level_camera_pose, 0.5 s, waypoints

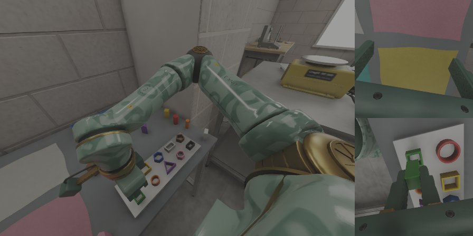R -122 362 131, 0 100 -1, -74 1 67, 18. L -442 279 -58, 1 100 -1, 61 -1 -79, 110. Base. Camera 459, 0 63 77, 100 0 0
R470591283500600499426501567018 L389570235501600499561499421110 B500500500

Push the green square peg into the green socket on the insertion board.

R469592283500600499426501567000 L390570235
